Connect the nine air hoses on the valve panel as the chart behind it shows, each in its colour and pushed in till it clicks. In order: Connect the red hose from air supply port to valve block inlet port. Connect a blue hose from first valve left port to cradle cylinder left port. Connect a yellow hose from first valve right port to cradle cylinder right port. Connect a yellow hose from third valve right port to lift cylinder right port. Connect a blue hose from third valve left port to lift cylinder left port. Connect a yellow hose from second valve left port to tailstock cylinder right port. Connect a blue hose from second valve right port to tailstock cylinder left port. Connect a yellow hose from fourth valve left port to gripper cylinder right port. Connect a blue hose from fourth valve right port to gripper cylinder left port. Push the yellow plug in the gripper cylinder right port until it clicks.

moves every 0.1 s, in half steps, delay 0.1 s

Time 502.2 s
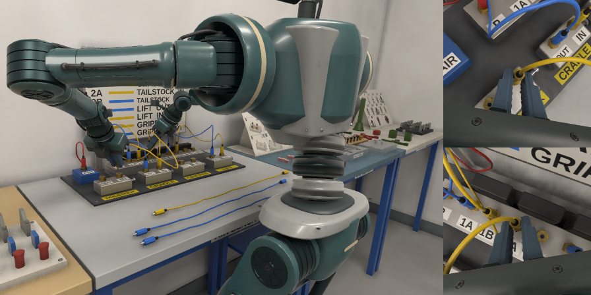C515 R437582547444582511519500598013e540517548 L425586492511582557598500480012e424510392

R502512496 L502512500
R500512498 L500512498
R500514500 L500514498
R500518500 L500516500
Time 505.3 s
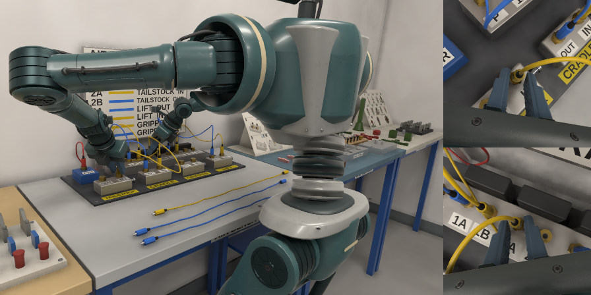C515 R437588547443582511519500598020e540521547 L425591491511581557598500480020e424513393

R521474494 L496478481
R539448493 L496448465
R554428490500500498500 L498428453498500502500
R558432491504494486500 L501432456489504507500
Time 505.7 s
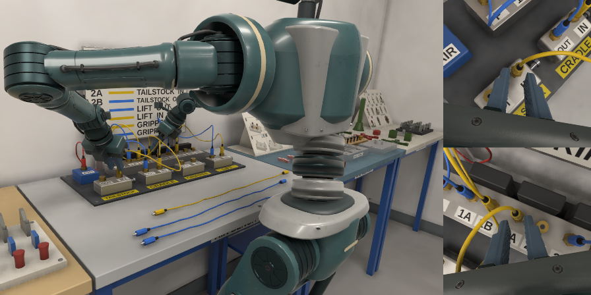C515 R441582545444582511519500598020e545517551 L425585487511582556598500480020e425510388

R558448491507488475503 L505450460479508509500
R560460491508486469500e511446509 L507462463472510513500
R564468490510484467500e503468504 L509468463468510514500e497472506
R570472488510484467500e510458503 L513474463468510514500e495480509
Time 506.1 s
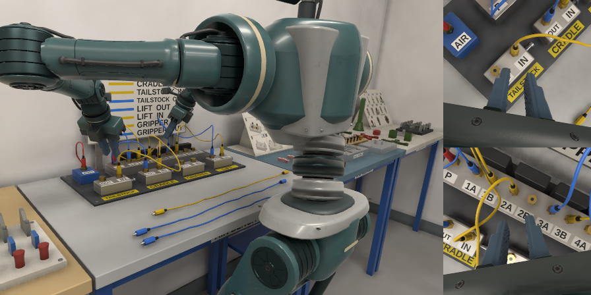C515 R454570543456589511512493599023e551506555 L425572478507589545597504476020e426505381

R576478489508484467500e502466500 L517480462470510514503e496478514
R582484490510484465500e514462504 L519486460470510516500
R588488489510484465500 L519488460470510516500
R592494487510484465500 L523494459468510514500
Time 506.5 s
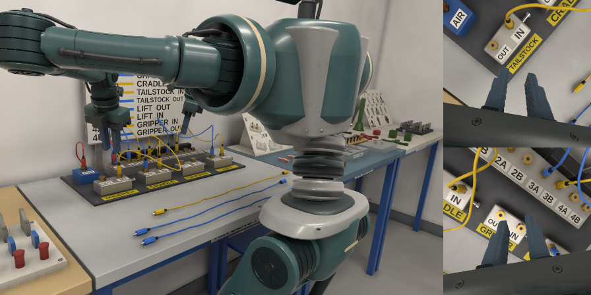C515 R473564540481597515495483598023e555496556 L429567468497598521593510466023e425499384

R596500486510484467500 L525500457468510514500
R600506488510484465500 L529506457470510516500
R602510486510484465500e516486504 L530508455470508516500
R604516487508484465500e516488504 L530512453470508514500
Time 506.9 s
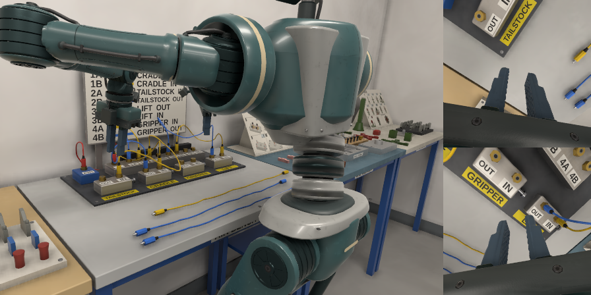C515 R492564537500598521480479596023e558494557 L434567460487599501590512457023e425497388

R604518487508484465500e514494504 L532518454470510514500
R604522487510484465500e508500503 L534522454468510514500
R602526488510484467500e506504503 L534524454470510514500
R600530488510484467500 L534528454470510514500
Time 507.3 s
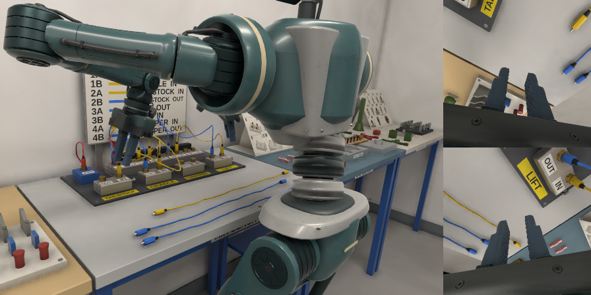C515 R518569533524592531461480590023e562493558 L441570448473594478584512447023e423497398

R598532488510484465500 L534530454470508514500
R592534489510484465500 L534532456470508514500
R586534490510484467500 L532534456470510514500
R580534492510484467500 L529532457470510514500e505532577
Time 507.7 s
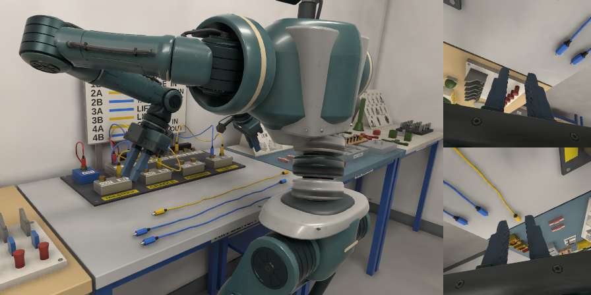C515 R536576531540582540448485584023e560496558 L448576439461584462579509440023e422500409

R572534491510484467500 L527532459470510514500
R563534492510484467500 L525532463470508514500
R555532493510486469500 L522534464470508514500
R547534494509488475500 L522534468476508511500
